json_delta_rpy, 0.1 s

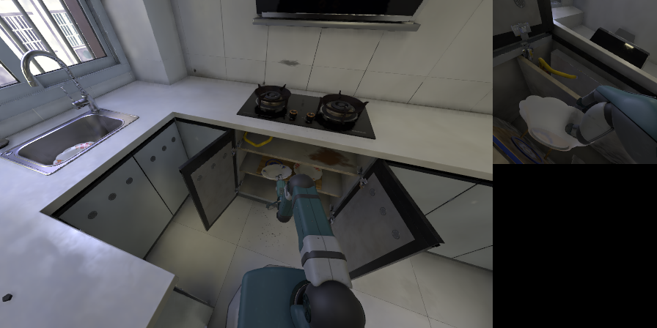R 695 45 461, 94 4 -35, 35 2 94, 0, tips 14 39 122, 24 53 124, 8 54 124. Base. Head 6 46. Camera 21 181 1272, 69 7 -72, 10 -100 0

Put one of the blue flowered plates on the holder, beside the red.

{"arm": {"position": {"x": 16.6, "y": 0.5, "z": -5.0}, "rotation": {"roll": 0.0, "pitch": -0.6, "yaw": 0.4}}}
